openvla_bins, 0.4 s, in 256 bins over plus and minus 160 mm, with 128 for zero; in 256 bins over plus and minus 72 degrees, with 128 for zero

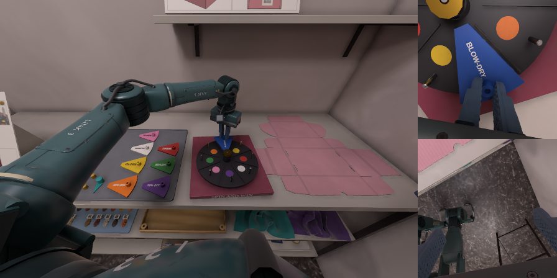R 471 116 252, 0 77 64, 96 17 -21, 110. L 65 -13 596, 2 77 64, -85 -33 42, 15. Base. Head 16 40. Camera 1303, 0 -77 -64

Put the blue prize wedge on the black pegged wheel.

128 128 128 128 128 128 255 128 134 133 128 128 128 0 128 128 128 128 128
